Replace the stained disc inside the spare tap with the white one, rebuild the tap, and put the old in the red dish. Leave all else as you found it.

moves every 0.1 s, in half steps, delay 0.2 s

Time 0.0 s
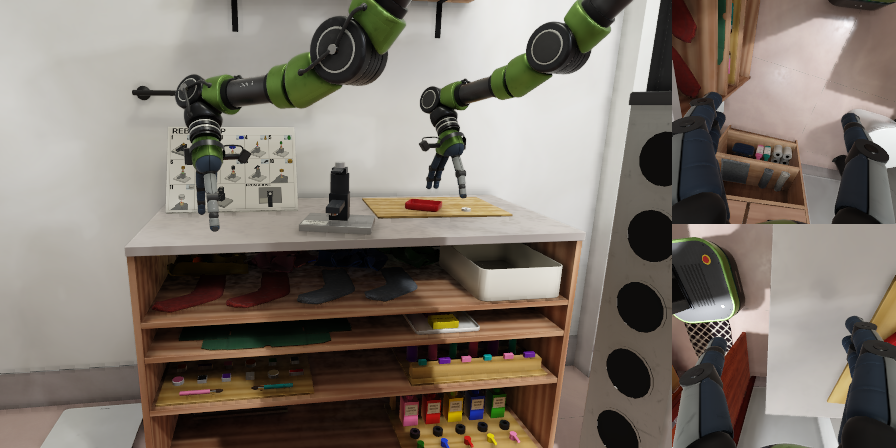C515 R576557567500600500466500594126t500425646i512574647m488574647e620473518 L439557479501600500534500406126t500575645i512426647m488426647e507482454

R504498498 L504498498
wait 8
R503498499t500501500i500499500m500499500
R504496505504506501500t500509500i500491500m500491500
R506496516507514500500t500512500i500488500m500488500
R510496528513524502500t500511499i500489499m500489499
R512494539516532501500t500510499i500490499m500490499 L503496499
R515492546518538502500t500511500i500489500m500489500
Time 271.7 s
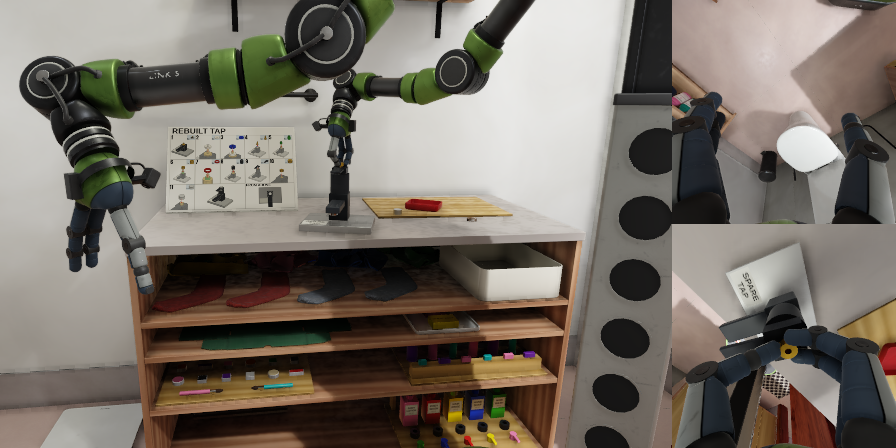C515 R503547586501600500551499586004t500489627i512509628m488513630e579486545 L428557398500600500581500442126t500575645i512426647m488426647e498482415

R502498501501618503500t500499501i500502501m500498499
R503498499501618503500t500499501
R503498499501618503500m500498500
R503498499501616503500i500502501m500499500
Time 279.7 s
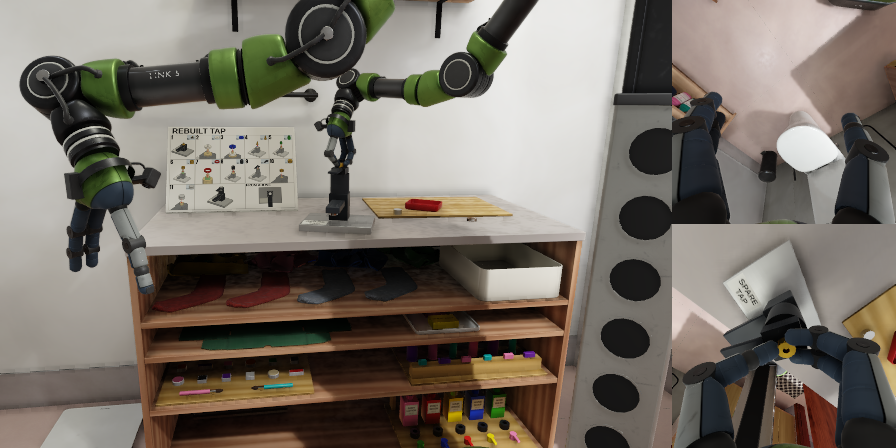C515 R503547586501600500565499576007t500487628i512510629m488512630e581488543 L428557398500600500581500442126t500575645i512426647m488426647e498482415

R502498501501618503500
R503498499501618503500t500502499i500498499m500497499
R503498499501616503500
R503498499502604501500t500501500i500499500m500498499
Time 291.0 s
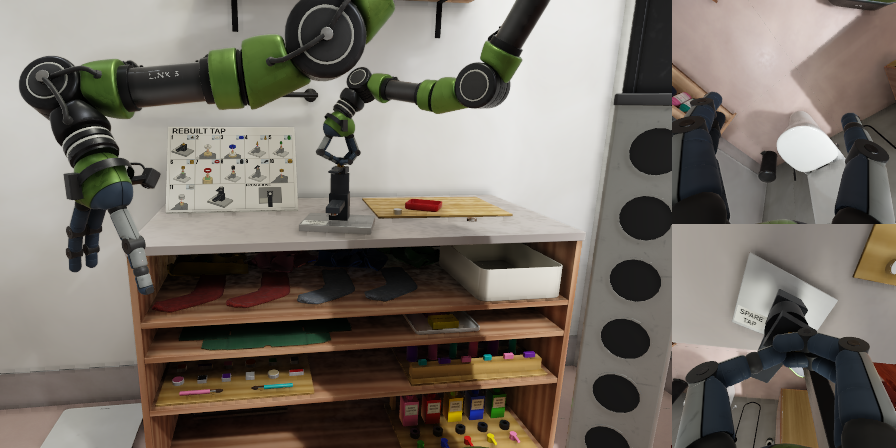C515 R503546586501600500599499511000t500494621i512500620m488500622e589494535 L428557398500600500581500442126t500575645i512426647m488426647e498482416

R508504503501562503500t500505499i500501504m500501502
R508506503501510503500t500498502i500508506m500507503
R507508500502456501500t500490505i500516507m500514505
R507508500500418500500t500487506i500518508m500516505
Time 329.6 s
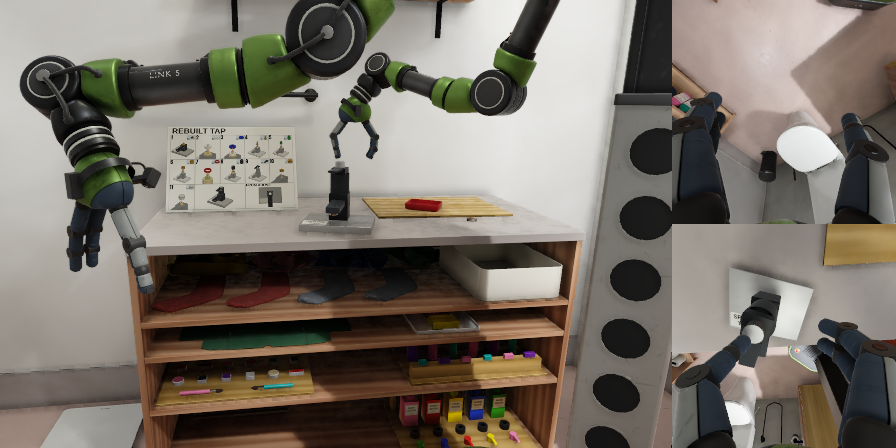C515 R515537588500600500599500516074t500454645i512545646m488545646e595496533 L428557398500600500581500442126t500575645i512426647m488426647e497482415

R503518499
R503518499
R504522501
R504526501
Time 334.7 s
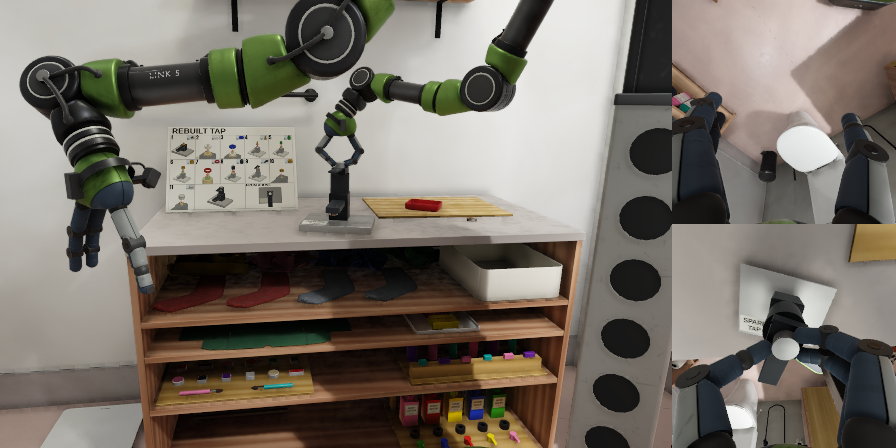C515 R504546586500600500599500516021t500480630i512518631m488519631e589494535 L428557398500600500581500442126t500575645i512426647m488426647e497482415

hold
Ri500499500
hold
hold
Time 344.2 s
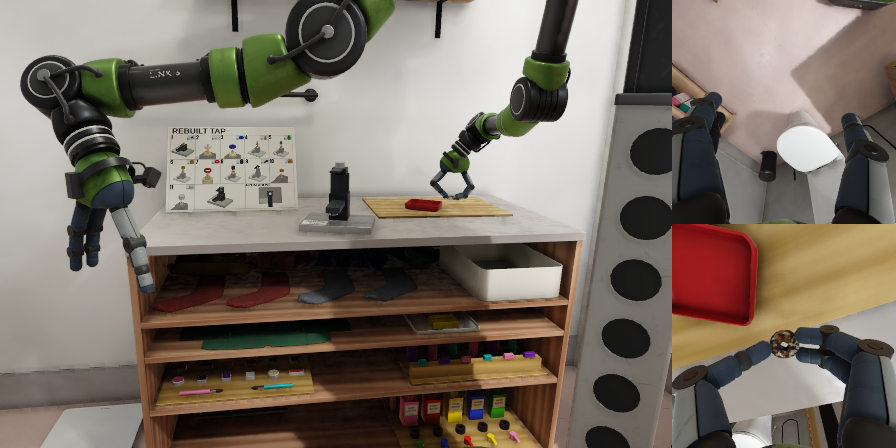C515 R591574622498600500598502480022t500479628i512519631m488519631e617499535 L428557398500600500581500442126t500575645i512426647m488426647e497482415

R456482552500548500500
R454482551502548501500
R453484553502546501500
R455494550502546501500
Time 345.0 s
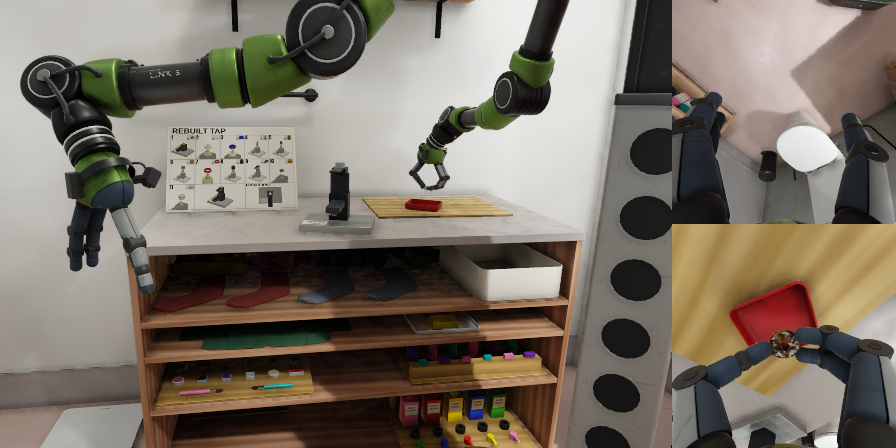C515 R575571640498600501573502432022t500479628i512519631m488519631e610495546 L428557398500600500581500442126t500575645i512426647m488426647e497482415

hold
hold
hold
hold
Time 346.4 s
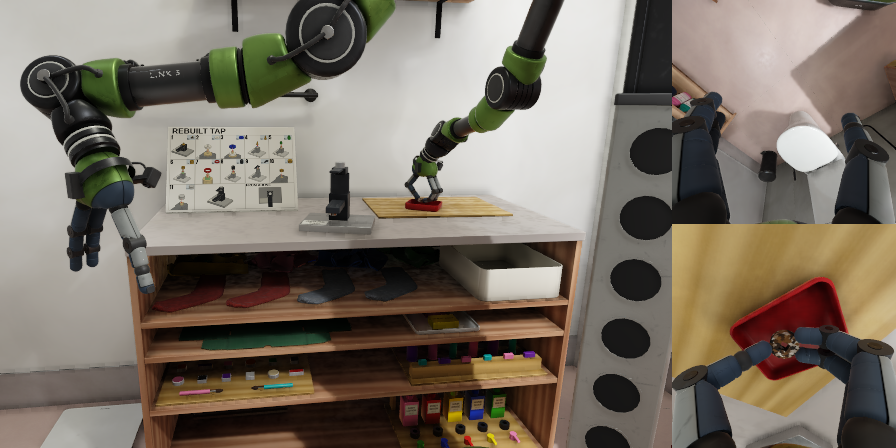C515 R573583641498600502569503428022t500479628i512519631m488519631e608492551 L428557398500600500581500442126t500575645i512426647m488426647e497482415

R502512497t500501500i500499500m500499500
R503506499t500499500i500501500m500501500
Rt500498500i500502500m500502500
Ri500502500m500502500
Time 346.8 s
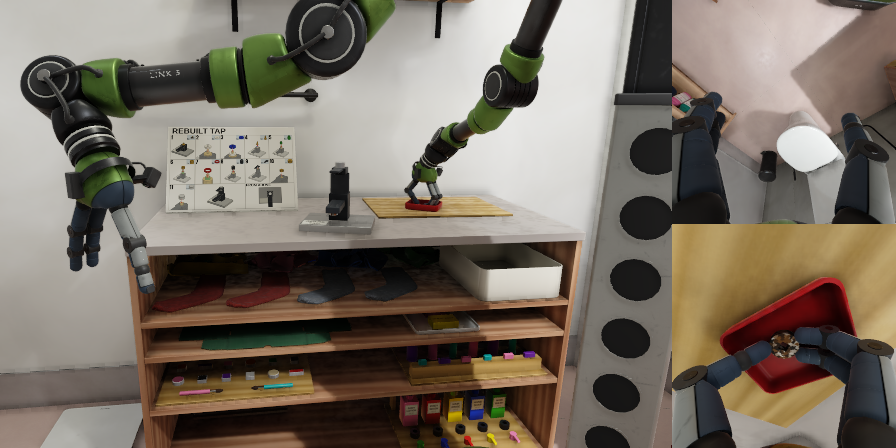C515 R573586641498600502569503428023t500478629i512519631m488519631e608491553 L428557398500600500581500442126t500575645i512426647m488426647e497482415

Ri500502500m500502500
hold
Rt500499500
Ri500502501m500502501
R501494498
R501484498t500499500
R501464498t500501500
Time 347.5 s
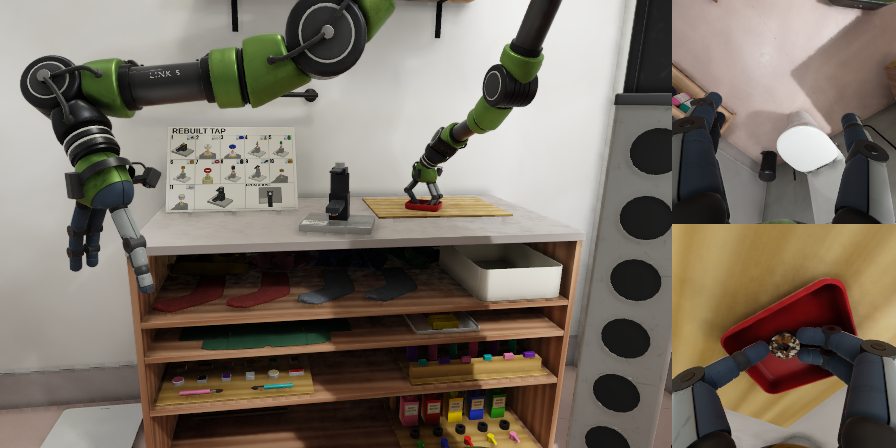C515 R573586641498600502569503428027t500477629i512521630m488521630e608491553 L428557398500600500581500442126t500575645i512426647m488426647e497482415

R503442499i500501500m500501500
R504422493t500492501i500509500m500509500
R506408487t500489502i500511501m500511501
R511406472
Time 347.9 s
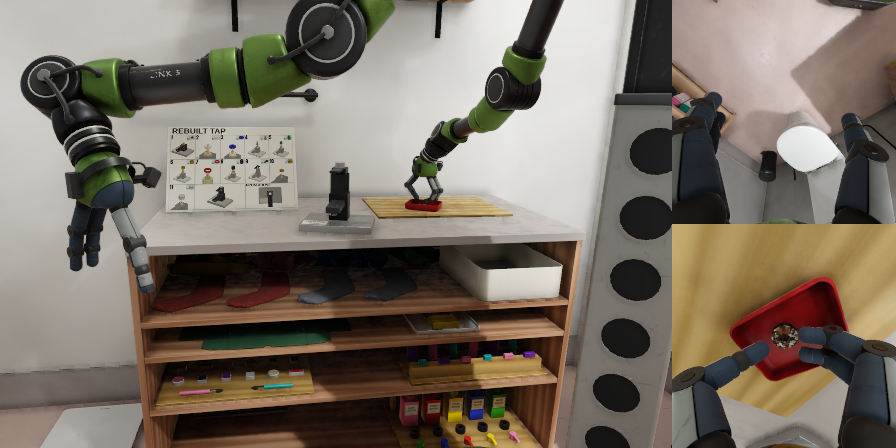C515 R573578641498600502569503428031t500475629i512524631m488524631e609494549 L428557398500600500581500442126t500575645i512426647m488426647e497482415

R519410453
R524418439
R526426431
R524438439
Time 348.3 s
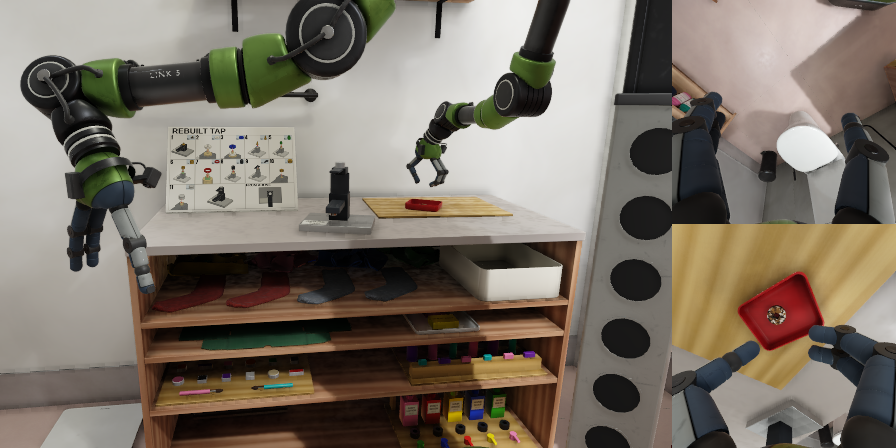C515 R576563635498600503569503428049t500466630i512533632m488532632e612498538 L428557398500600500581500442126t500575645i512426647m488426647e497482415

R519454453
R513470470
hold
hold
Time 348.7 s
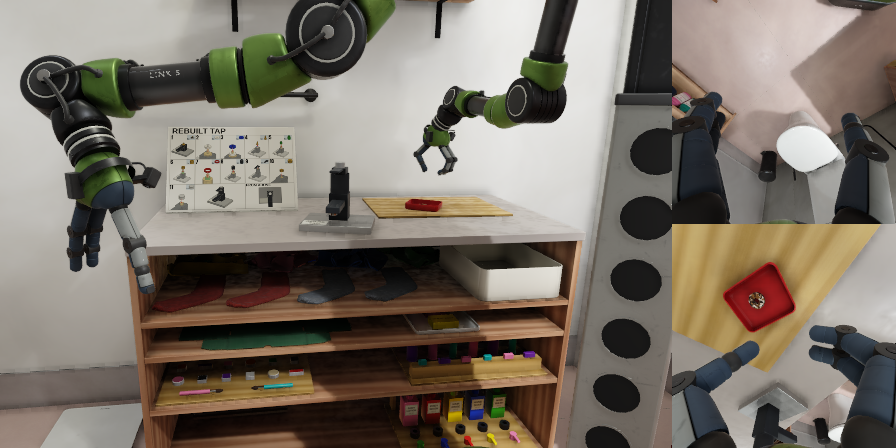C515 R579555626498600503569503428049t500466630i512533632m488533632e615500529 L428557398500600500581500442126t500575645i512426647m488426647e497482415

hold
hold
hold
hold
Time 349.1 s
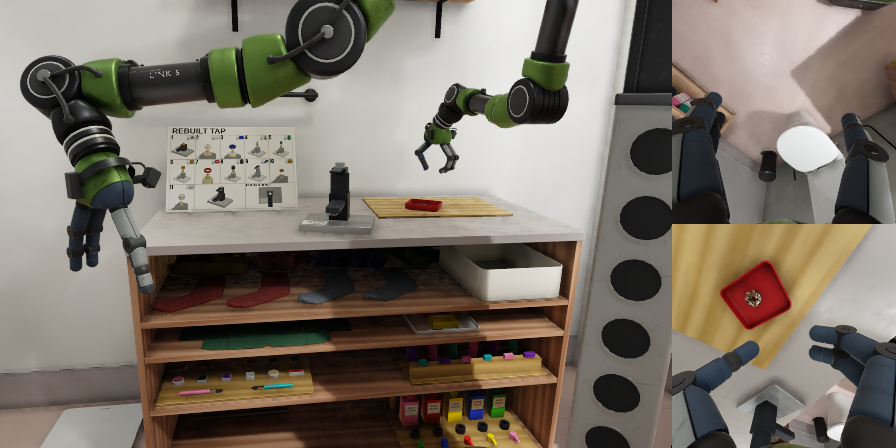C515 R579554626498600502569503428049t500466630i512533632m488533632e615500528 L428557398500600500581500442126t500575645i512426647m488426647e497482415

hold
hold
hold
hold
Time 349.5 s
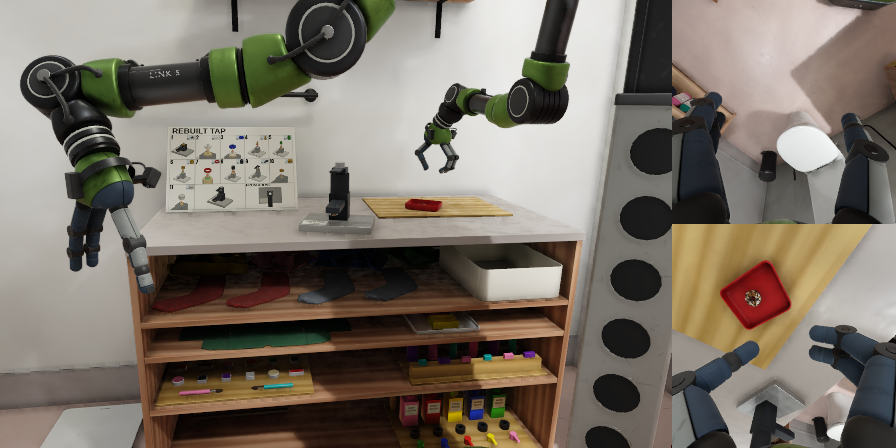C515 R579554625498600502569503428049t500466630i512533632m488533632e615500528 L428557398500600500581500442126t500575645i512426647m488426647e497482415

hold
hold
hold
hold
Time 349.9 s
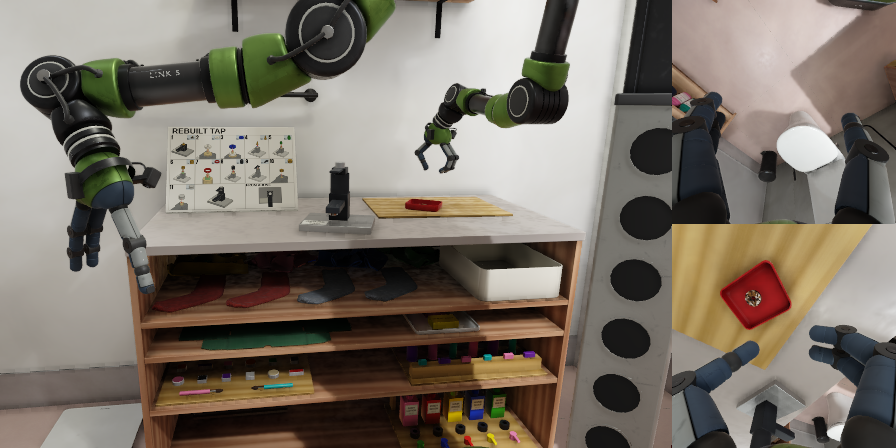C515 R579554625498600502569503428049t500466630i512533632m488533632e615500528 L428557398500600500581500442126t500575645i512426647m488426647e497482415

done
